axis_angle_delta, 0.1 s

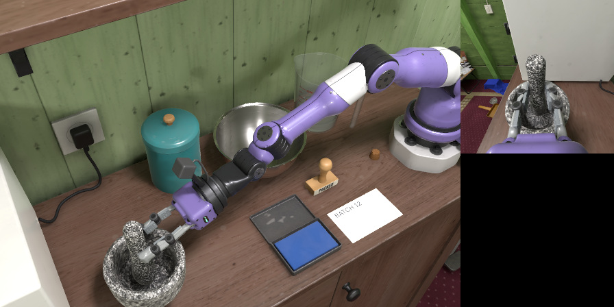R 645 -3 130, 96 8 -25, 8 -100 0, 26. Camera 719 393 737, -34 -59 -73, -86 51 -1

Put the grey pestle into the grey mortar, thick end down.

position: 0.0 0.0 -0.2; rotation: 0.13 -0.99 -0.05 0.1; gripper: 0.0
